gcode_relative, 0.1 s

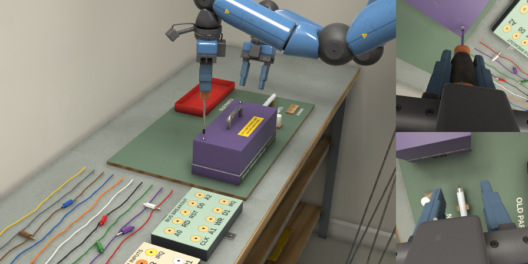R 454 -330 146, 21 37 -91, 87 -49 0, 50. L 633 -17 276, 1 0 -100, 10 99 0, 30. Base. Camera 788 1435 873, -9 -89 -45, -100 8 2

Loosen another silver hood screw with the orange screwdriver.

T2 G91 G1 X0.2 Y-0.2 Z-3.6 A0.0 B0.0 C0.0 S0.3
